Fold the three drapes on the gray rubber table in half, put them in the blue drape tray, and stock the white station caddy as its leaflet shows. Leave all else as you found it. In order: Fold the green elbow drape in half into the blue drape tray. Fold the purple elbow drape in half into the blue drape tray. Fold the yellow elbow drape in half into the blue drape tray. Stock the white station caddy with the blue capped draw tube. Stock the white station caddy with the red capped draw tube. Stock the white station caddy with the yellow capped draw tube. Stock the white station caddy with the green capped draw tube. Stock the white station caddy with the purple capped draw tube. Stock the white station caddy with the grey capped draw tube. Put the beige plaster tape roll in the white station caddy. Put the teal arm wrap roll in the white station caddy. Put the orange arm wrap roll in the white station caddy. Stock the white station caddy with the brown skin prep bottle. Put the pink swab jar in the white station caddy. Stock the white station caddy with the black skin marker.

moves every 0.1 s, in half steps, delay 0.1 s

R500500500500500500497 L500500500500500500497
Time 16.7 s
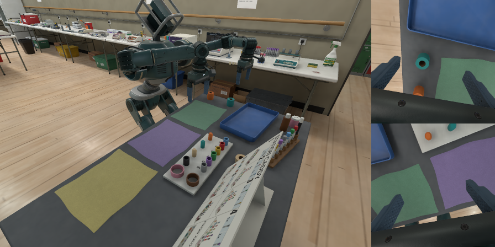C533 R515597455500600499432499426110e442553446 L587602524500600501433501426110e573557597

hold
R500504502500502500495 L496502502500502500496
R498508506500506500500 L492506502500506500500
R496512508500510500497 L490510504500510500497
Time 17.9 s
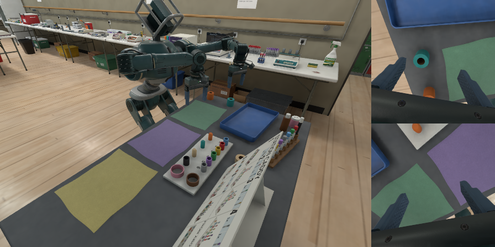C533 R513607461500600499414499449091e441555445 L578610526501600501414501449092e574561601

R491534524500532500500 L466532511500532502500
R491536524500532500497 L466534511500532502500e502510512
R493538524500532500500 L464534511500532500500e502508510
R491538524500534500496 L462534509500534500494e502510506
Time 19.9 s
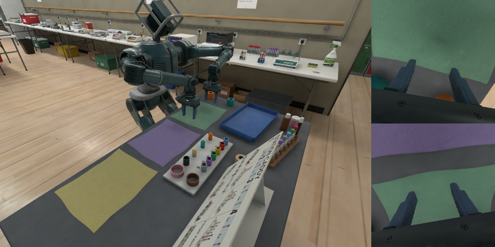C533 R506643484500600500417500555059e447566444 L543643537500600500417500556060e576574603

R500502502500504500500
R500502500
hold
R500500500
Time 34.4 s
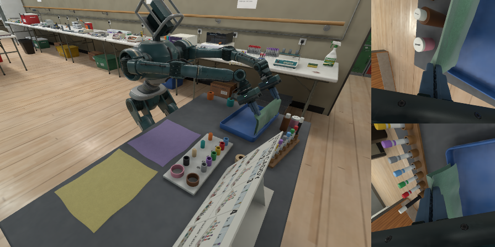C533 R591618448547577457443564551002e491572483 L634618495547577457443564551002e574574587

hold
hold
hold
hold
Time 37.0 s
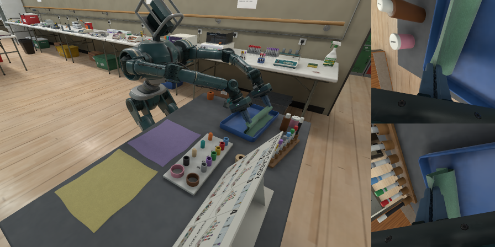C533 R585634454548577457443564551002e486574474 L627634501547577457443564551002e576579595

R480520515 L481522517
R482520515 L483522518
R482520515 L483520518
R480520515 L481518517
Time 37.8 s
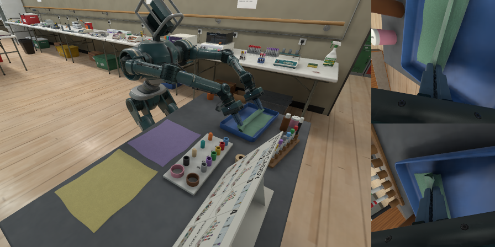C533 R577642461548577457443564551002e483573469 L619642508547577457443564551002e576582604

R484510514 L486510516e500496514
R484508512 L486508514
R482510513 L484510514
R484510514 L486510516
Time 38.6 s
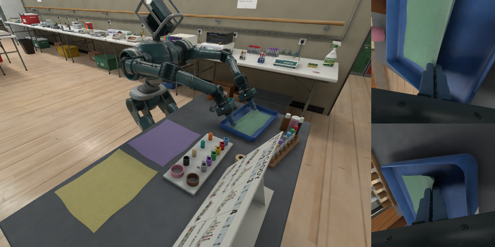C533 R570646467548577457443564551002e481571467 L612646515547577457443564551002e575583610

R492504504 L496502506
R496502502 L498502504
hold
hold
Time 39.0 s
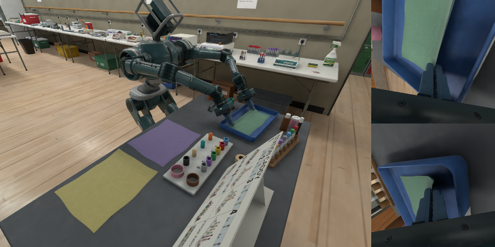C533 R568647469548577457443564551002e481571467 L611647516547577457443564551002e575583612

hold
R498500500500500500513 L502500500500500498513
L502498500
hold
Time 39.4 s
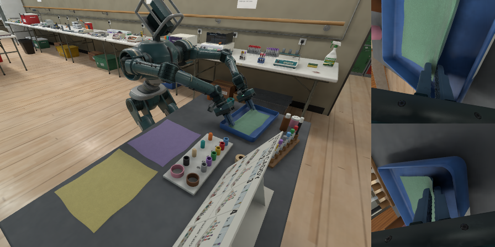C533 R568647469548577457443564551011e480571467 L611647516548576457443564551012e575584612

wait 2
R502500502
hold
L498498500
R500498502 L498496500
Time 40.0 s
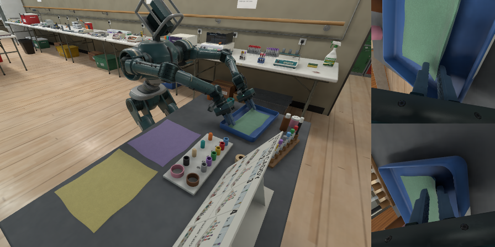C533 R568647469548577457443564551015e480571467 L611647516548576457443565551015e575583612

R498494502 L500494502
R496492502 L498492504
R494490504 L494490506
R492488508 L492488506
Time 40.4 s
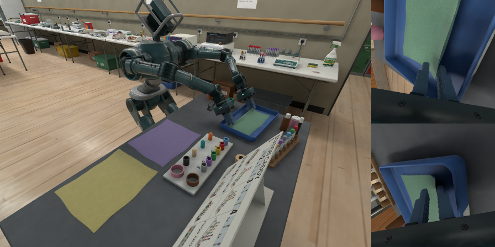C533 R567646469548577457443564551015e480570466 L610646517548576457443565551015e575583613

R492486508 L492488508
R492486506 L490486508
R492484508 L492484508
R492482506500500500503 L492482506500500502503
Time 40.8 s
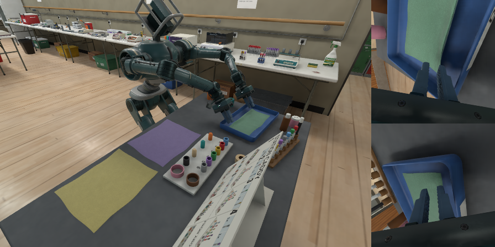C533 R566643471548577457443564551015e479568466 L608643518548576457443565551015e575582615

R494478506 L492478506
R494472506500500500503 L494472506500500500505
R494466506 L494466506
R494464506500500500503 L494464506500500500503
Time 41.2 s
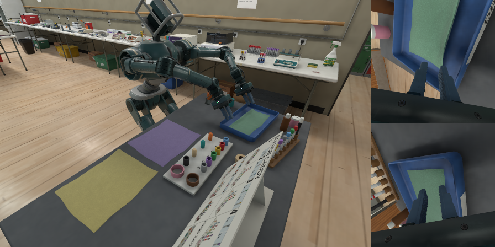C533 R564637472548576457443564551021e478565465 L607637520548577457443564551021e574580617

R494462506 L494462504
R494462504500502502503 L496462506500500500503
R494466504e498486502 L494466504e498480506
R496474504500500500503e494480502 L496472502500500500503
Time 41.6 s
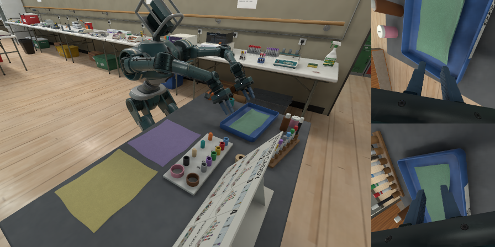C533 R563628474547577457443564552027e476560464 L606629521548576457443564551027e574577620

R498482502e496484502 L498482502
R500488502 L498490502
hold
hold
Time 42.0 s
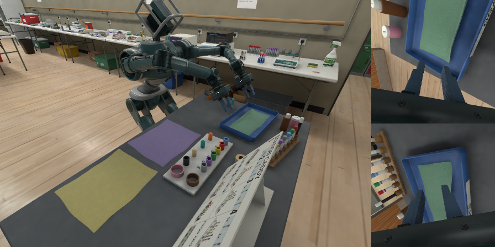C533 R562625474547577457443564552030e475557465 L605625522548576457443564551030e574575620

hold
R494500498500500500503 L496500498502500502503
R488500494502500502504 L488500494502500502505
R480500487 L478500487502500502500
R472500483504498504500 L470500483504500504500
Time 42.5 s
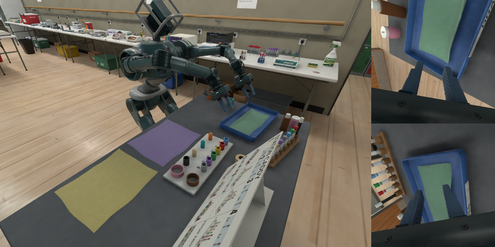C533 R561625474547577457443564552034e474556464 L604625521547577457443563552035e574575620

R463502479506498506500 L461500481506498506500
R455502475506500506505 L453502477506498506504
R447502470506500508500 L447502472506500508500
R443502468506498508500 L441502468506500508500
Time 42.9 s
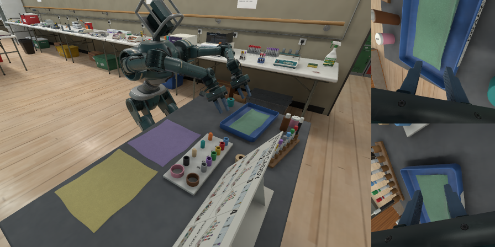C533 R553625469545580460440560554039e467555458 L595625517544581461440559554039e575574614

R437502466508498508500 L435500466508498508500
R433500462508500510504 L431500464508498510504
R433500460508500510500e437490472 L429500464508498510500e500486438
R431502462510498510500e435492476 L427502464510498510503
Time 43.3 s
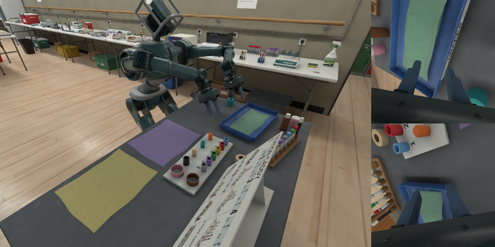C533 R539625462539585465436552556043e454554450 L581625510539585465436552556043e576573602

R431500462510498510500 L427502462510500510500
R431502462508498512505 L427502464508500510500
R433500462508498510500 L429502466508498510500
R435500464508500510500 L433502466508498510504
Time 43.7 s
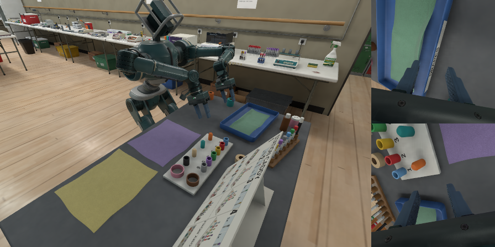C533 R524626453533590472431543558048e439553445 L565626502533590472432543559046e574571588

R439502464508500510500 L437502466508500510500
R443502468508500508503 L441502468508500508500e482494445
R445502470506500508500 L443502470506498508500e480494447
R445504468506498508500 L443504472506498508500e477496449
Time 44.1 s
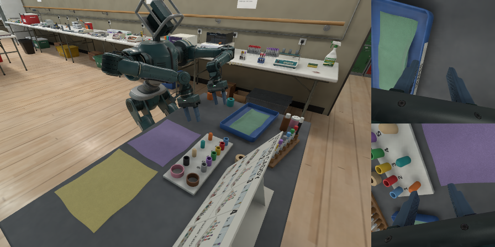C533 R510626446527594478428535561051e425555442 L551626495527594478428534560050e571571574

R445510468506498508500 L443508470506500508500e475504449
R441512466508500510500 L439510468506500508503
R439514466508500510500 L435514468508498510500
R439516466506498510503e452514503 L437518468508498510504
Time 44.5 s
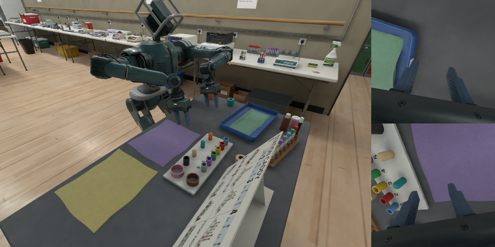C533 R497628439521596483426527561051e413558442 L537628488521596483426527561050e565571562

R437520464506498508500e454510507 L435520468508500510500
R437520464508500508500 L435522466506500508500
R439522464508500510500 L435522466506498508500
R439522466508498510500e462532505 L437522468506498510500
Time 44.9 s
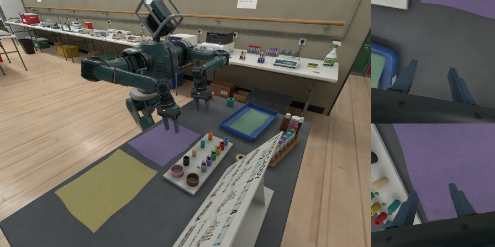C533 R483632431515598489424518562054e402562443 L523632481514598489424518562054e557575550

R441522468506498510500 L441522470506500510503
R443524468506500508503 L441522470506500508500
R449522470506500508500 L445522472506498508500
R451522473506498508503 L451522475506498506500
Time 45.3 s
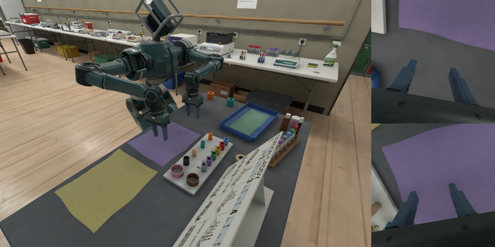C533 R470637424508600494422510562055e395567445 L509637474507600494422509562057e546579541

R457520475504498506500 L457520477504500506500
R463518479504500506500 L461518481504500506500e463508477
R468514483504500506500 L466514483504500506503
R474512485502500504500 L474512485502500504500
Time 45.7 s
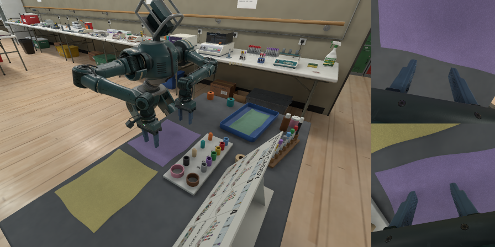C533 R461641419503600498421504561058e391570446 L500641470503600498421503562057e537582535

R482508489502500502503 L482508491
R490504494502500502500 L488504494500500502500
R496502498
L498502500
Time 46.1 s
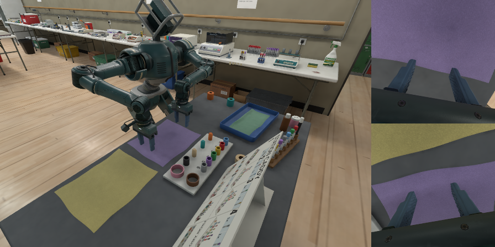C533 R456643417500600500421500561061e390571446 L495643467500600500421500561060e532584532

hold
hold
R500504500 L500504500
R498510500 L498510502
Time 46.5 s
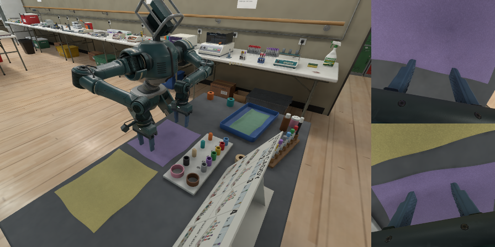C533 R456644417500600500421500561061e390571446 L494644467499600500421500561060e532584532

R498518502 L496518504
R498522502 L496522504
R498520502 L498520502
R498516500 L498518502
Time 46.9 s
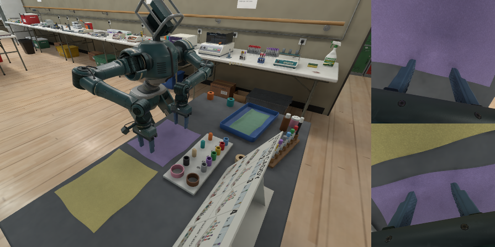C533 R455647417500600500421500561061e390572446 L494647467500600500421500561060e532586533

R500512500 L498512502
R500510500 L498508500
R500508500 L500506500
R500506500 L500506500
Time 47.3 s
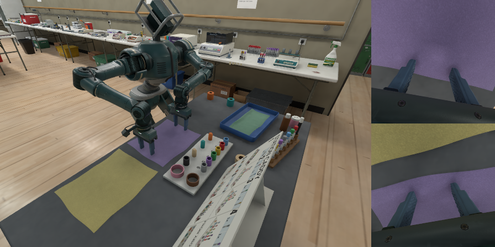C533 R455650417500600500421500561061e390572446 L493650468499600500421500561060e532587533

R500504500 L500506500
R500504500500500500497
R500504500500500500496
hold
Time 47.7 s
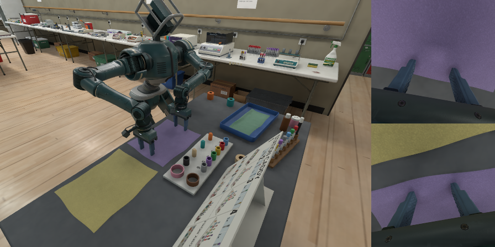C533 R455651417500600500421500561061e391572446 L493650468500600499421500561060e532588533

R500502500500500500503
hold
hold
hold
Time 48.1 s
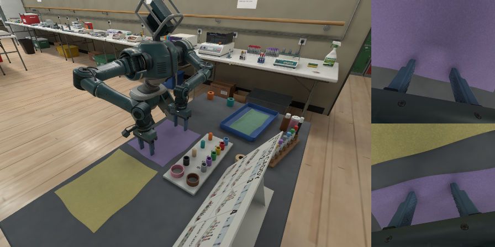C533 R455651417500600500421500561060e391572446 L493650468500600500421500561060e532588533

hold
R500504500
R500504500500500500494 L500504500502500500495
hold
L500504500500500500500
hold
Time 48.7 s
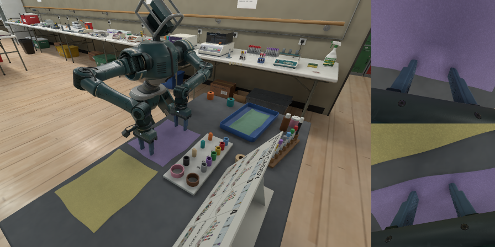C533 R455651417499600500421500561054e391572446 L493650468500600500421500561055e531588532

hold
R500504498500500498495 L500504500500500500494
hold
hold
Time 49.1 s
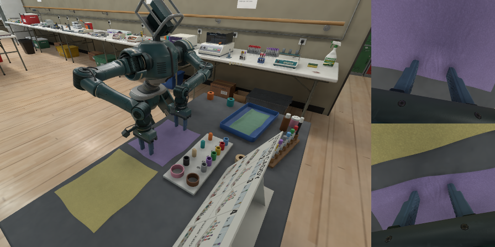C533 R455651417500600500421500561050e390572446 L493650468500600500421500561050e532588532

R502506498500500500494 L502504500500500500495
hold
hold
R500504500500500500495 L502504500502500500494
